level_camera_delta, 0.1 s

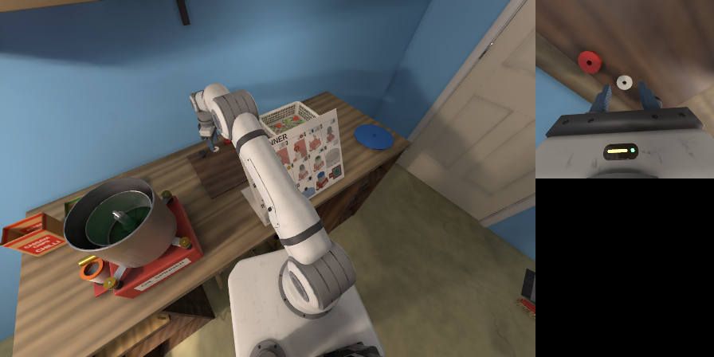R -258 643 696, 1 100 0, -10 0 -99, 50. Base. Camera 689, 0 80 60, 100 0 0

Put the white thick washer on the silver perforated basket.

R500520500 B500500500
